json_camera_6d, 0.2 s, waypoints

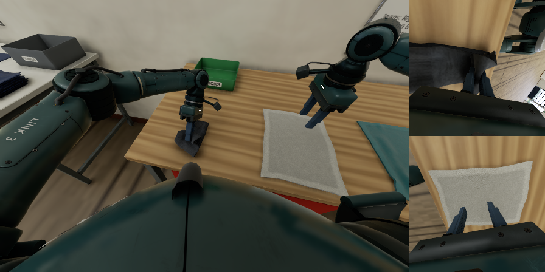R 325 -57 429, 0 61 79, 13 -79 60, 48. L -58 4 522, -17 94 29, -25 24 -94, 12. Base. Head -5 52. Camera 1275, 0 -61 -79
{"right": {"position": [0.325, -0.057, 0.429], "rotation": [-0.991, -0.104, 0.084, 0.133, -0.786, 0.604], "gripper": 0.048}, "left": {"position": [-0.058, 0.004, 0.522], "rotation": [0.954, 0.232, -0.192, -0.248, 0.243, -0.938], "gripper": 0.012}, "base": [0.000, 0.000, 0.000], "head": [-0.085, 0.909]}

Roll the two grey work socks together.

{"right": {"position": [0.325, -0.057, 0.429], "rotation": [-0.991, -0.104, 0.084, 0.133, -0.786, 0.604], "gripper": 0.048}, "left": {"position": [-0.058, 0.002, 0.527], "rotation": [0.956, 0.229, -0.182, -0.247, 0.293, -0.924], "gripper": 0.025}, "base": [0.000, 0.000, 0.000], "head": [-0.085, 0.909]}
